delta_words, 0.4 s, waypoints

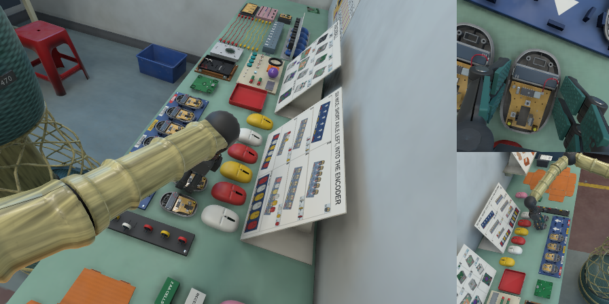R -37 606 417, -31 95 7, 22 0 98, 63. Camera 632, 10 75 65, 99 -13 0

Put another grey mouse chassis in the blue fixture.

R left 20 up 24 away 7 close 6
